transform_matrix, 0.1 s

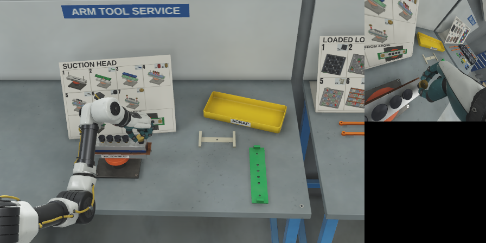R 567 -427 153, -1 0 -100, 58 -81 -1, 21, tips 15 28 124, 24 63 125, 6 64 125, -10 40 66, -21 39 59. Base. Camera -596 -681 1379, 71 6 -70, 4 -100 -5
matrix: 0.812 0.583 -0.005 0.567 0.583 -0.812 0.005 -0.427 -0.002 -0.007 -1.000 0.153; gripper: 0.021; thumb: 0.015 0.028 0.124; index: 0.024 0.063 0.125; middle: 0.006 0.064 0.125; ring: -0.010 0.040 0.066; little: -0.021 0.039 0.059
base: 0.000 0.000 0.000

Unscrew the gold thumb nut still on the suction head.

matrix: 0.804 0.594 -0.006 0.567 0.594 -0.804 0.005 -0.427 -0.002 -0.008 -1.000 0.153; gripper: 0.004; thumb: 0.018 0.052 0.116; index: 0.022 0.052 0.121; middle: 0.006 0.053 0.120; ring: -0.010 0.040 0.063; little: -0.021 0.039 0.057
